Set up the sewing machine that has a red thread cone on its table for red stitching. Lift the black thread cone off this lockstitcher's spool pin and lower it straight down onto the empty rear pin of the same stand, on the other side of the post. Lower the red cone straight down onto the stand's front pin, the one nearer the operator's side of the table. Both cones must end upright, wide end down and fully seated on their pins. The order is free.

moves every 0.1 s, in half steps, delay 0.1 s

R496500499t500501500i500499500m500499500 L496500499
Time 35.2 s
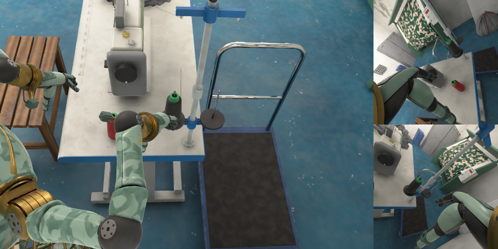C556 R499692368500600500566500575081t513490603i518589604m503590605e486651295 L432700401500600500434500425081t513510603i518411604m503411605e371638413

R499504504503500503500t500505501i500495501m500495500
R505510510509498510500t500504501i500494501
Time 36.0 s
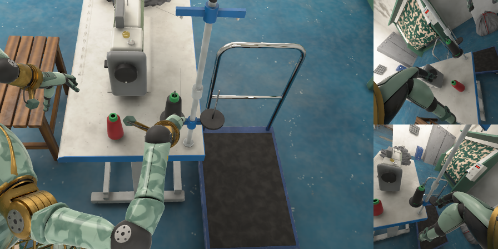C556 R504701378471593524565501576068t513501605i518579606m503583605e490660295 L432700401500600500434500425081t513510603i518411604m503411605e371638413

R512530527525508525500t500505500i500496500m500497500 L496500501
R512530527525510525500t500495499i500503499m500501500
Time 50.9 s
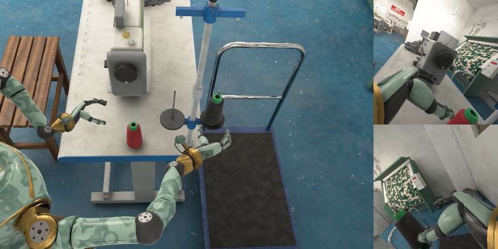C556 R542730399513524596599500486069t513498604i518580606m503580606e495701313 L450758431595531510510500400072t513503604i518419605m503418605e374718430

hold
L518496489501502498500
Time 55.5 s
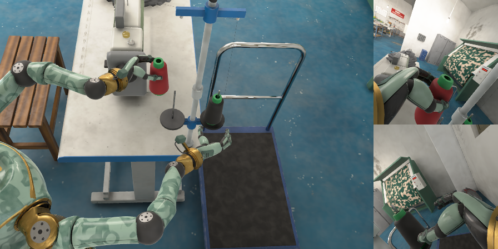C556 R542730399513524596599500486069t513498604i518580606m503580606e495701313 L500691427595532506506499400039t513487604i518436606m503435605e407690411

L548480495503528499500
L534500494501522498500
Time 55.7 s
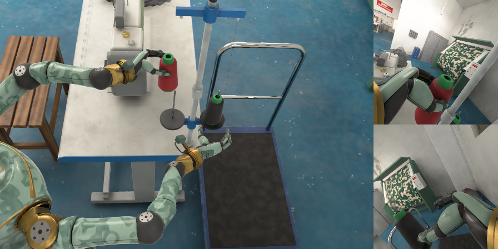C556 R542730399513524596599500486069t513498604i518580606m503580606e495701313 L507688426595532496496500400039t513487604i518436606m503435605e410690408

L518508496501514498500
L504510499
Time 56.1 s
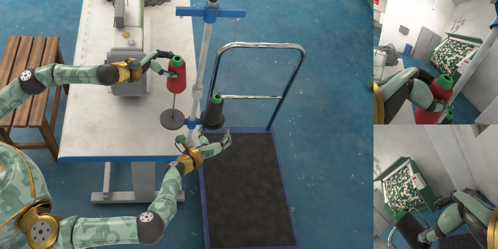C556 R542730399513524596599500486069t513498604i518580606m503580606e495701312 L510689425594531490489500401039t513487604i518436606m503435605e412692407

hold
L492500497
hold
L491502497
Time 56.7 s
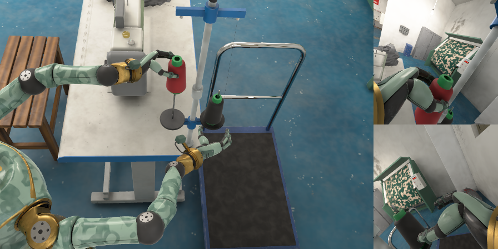C556 R542730399513524596599500486069t513498604i518580606m503580606e495701312 L510690425595531490489500401039t513487604i518436606m503435605e411692407

hold
hold
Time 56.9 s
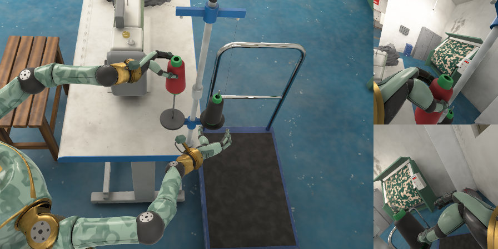C556 R542730399513524596599500486069t513498604i518580606m503580606e495701312 L509690425595531490490500401039t513487604i518436606m503435605e411691407

L494504498499500504500
L496510501497500508500
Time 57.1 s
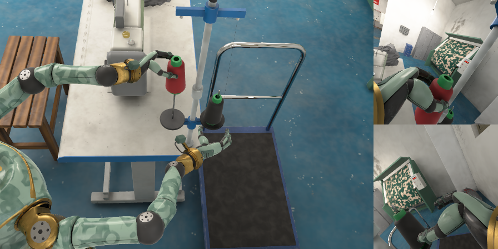C556 R542730399513524596599500486069t513498604i518580606m503580606e495701312 L510690425594532490490500401039t513487604i518436606m503435605e411691407

L496516501
L494524498
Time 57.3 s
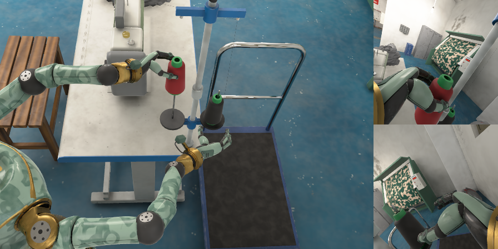C556 R542730399513524596599500486069t513498604i518580606m503580606e495701312 L510692425593534490489499401039t513487604i518436606m503435605e412692406

L492530499t503477495i499515496
L492536499
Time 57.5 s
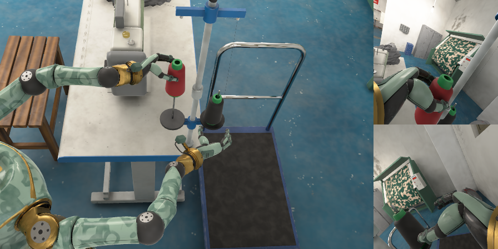C556 R542730399513524596599500486069t513498604i518580606m503580606e495701312 L510695425593534490490499401039t513487604i518436605m503435605e412693408

L492550497
L494566498
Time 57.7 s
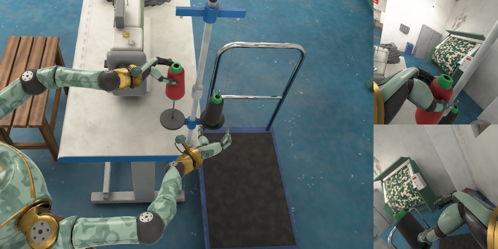C556 R542730399513524596599500486069t513498604i518580606m503580606e495701313 L510700425593534490490499401039t514487605i518437605m503435605e411695409

L494580498
L494586498
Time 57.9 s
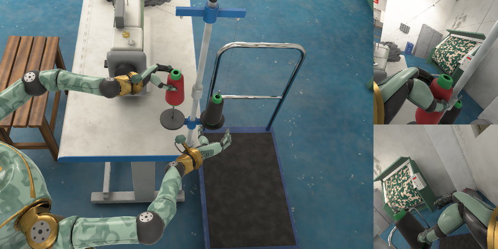C556 R542730399513524596599500486069t513498604i518580606m503580606e495701312 L510709425594534490490499401039t514487605i518437605m503435605e411700411

L494586498e505558504
L492582497
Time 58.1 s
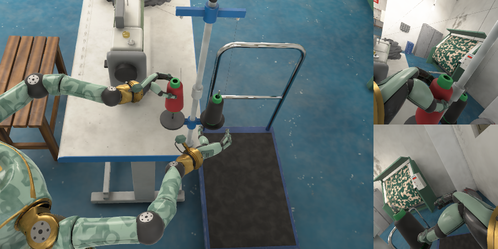C556 R542730399513524596599500486069t513498604i518580606m503580606e495701312 L510718425594534490490499401039t514487605i518437605m503435605e411705412

L492566499
L494548498
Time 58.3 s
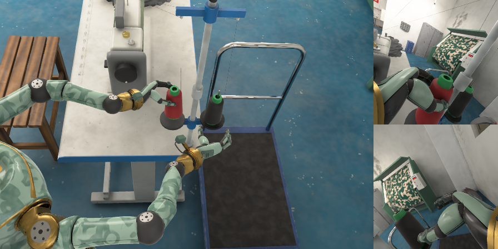C556 R542730399513524596599500486069t513498604i518580606m503580606e495701312 L510726426594534490490499401039t514487605i518437605m503435605e411710412

L494534498
L494522498
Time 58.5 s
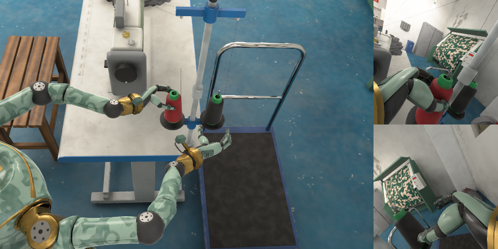C556 R542730399513524596599500486069t513498604i518580606m503580606e495701312 L510730425593534490490499401039t514487605i518437605m503435605e411712412

L494510498499500502500
hold
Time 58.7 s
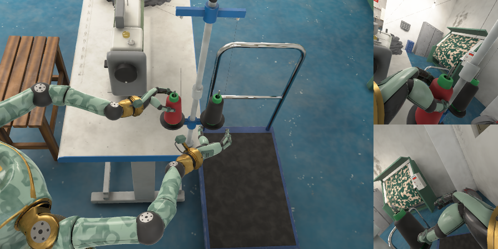C556 R542730399513524596599500486069t513498604i518580606m503580606e495701312 L510731425593534490490499401039t514487605i518437605m503435605e411713412

hold
hold
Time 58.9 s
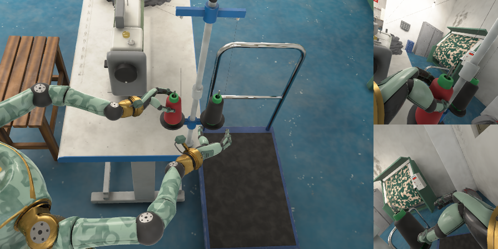C556 R542730399513524596599500486069t513498604i518580606m503580606e495701313 L510731425593535490490499401039t514487605i518437605m503435605e411713412

L493502502498500499500t500488498i499507499m500504499
L491502501t499500500i500501500m500501500
Lt500501500i500499500m500498500
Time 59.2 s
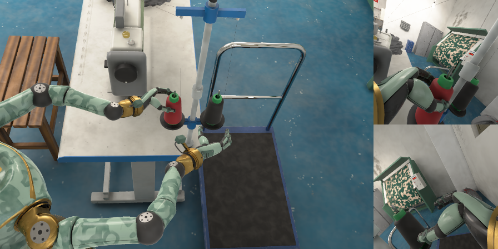C556 R542730399513524596599500486069t513498604i518580606m503580606e495701313 L510731425593534490489499401040t514488605i518436605m504435605e411713412

L492500499t500502500i500497500m500497500
L481496500500500500500t500502500i500496500m500496500
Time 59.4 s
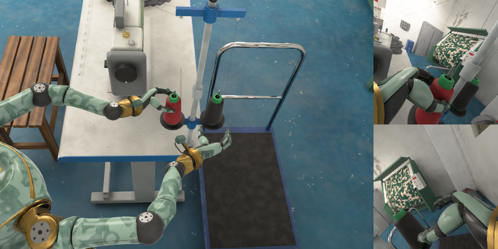C556 R542730399513524596599500486069t513498604i518580606m503580606e495701313 L509732425593534490489498401043t514490605i518435605m504434605e411713412

L468490502t499507500i500492500m500492500
L450482504503500499500t499512500i500487500m500488500
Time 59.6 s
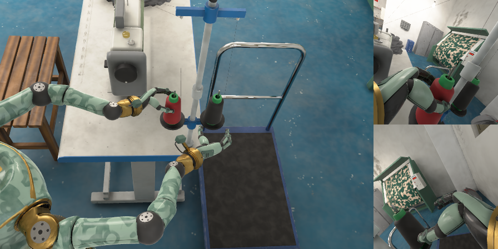C556 R542730399513524596599500486069t513498604i518580606m503580606e495701313 L507731426593534490489499401047t514491605i518433605m504432605e408712415

L435476505t499509500
L420472507
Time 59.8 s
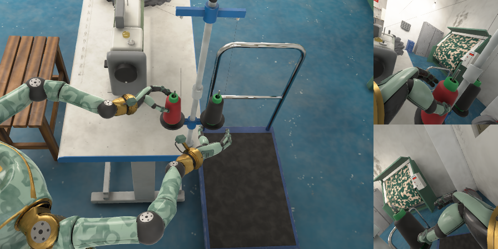C556 R542730399513524596599500486069t513498604i518580606m503580606e495701312 L502729426593534490490500401062t513499605i518424605m503424605e403710420

L413468507
L426472507
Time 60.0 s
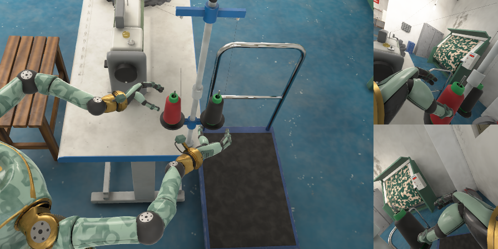C556 R542730399513524596599500486069t513498604i518580606m503580606e495701312 L493726427594534490490500401068t513501605i518421605m503421605e395708424

L447480505
L472492501
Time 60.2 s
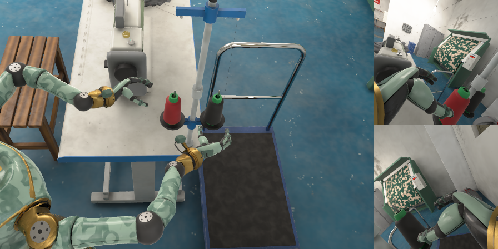C556 R542729399513524596599500486069t513498604i518580606m503580606e495701312 L486723428594534490490500401068t513501605i518421605m503421605e389706426

L490498499
hold
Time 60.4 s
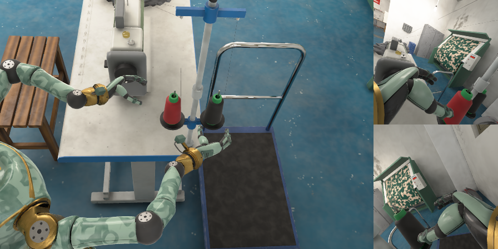C556 R542730399513524596599500486069t513498604i518580606m503580606e495701312 L484722428594534490490500401068t513501605i518421605m503420605e389706427

hold
hold
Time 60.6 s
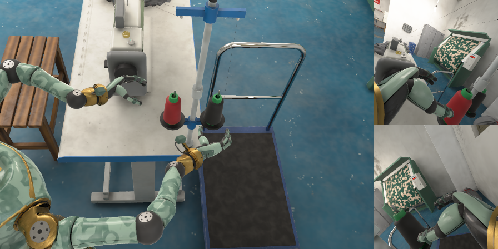C556 R542730399513524596599500486069t513498604i518580606m503580606e495701312 L484722428593534490490500401068t513501605i518421605m503420605e389706427

hold
L497498501
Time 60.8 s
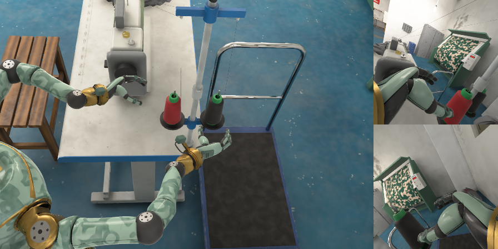C556 R542730399513524596599500486069t513498604i518580606m503580606e495701312 L484722428593534490489500401068t513501605i518421605m503420605e389706427

L497498503
L497498501
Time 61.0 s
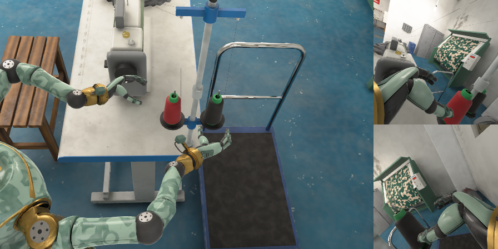C556 R542730399513524596599500486069t513498604i518580606m503580606e495701312 L484722428593534490489500401068t513501605i518421605m503420605e389706427

hold
hold
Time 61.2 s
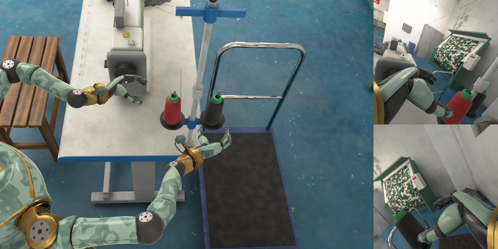C556 R542730399513524596599500486069t513498604i518580606m503580606e495701312 L484722428593534490489500401068t513501605i518421605m503420605e389706427

hold
hold
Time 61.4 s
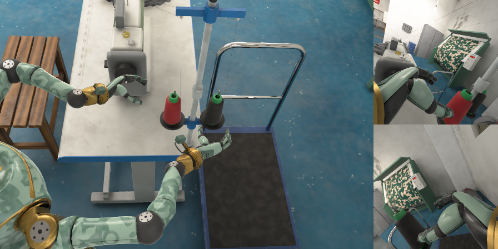C556 R542730399513524596599500486069t513498604i518580606m503580606e495701312 L484722428593534490489500401068t513501605i518421605m503420605e389706427

hold
hold
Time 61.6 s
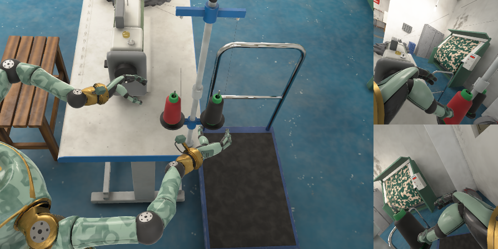C556 R542730399513524596599500486069t513498604i518580606m503580606e495701312 L484722428593534490489500401068t513501605i518421605m503420605e389706427

hold
hold
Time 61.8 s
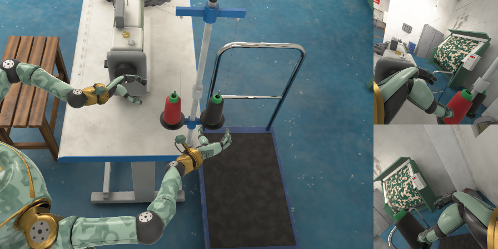C556 R542730399513524596599500486069t513498604i518580606m503580606e495701312 L484722428593534490489500401068t513501605i518421605m503420605e389706427

done
